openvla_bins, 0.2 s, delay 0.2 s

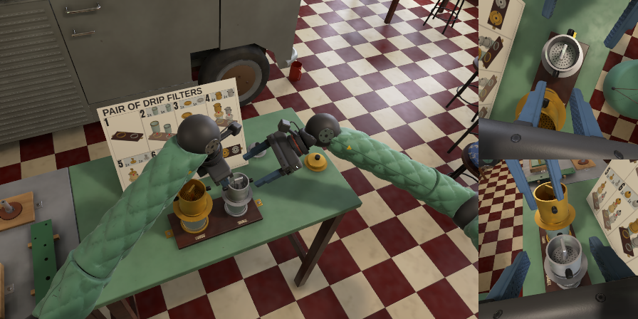R 38 27 933, -85 49 21, -33 -79 51, 79. L -47 43 890, 17 44 88, 51 73 -46, 32. Base. Camera 945, 5 -63 -78

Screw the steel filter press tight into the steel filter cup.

128 141 146 117 119 146 190 142 124 140 112 120 145 75 128 128 128
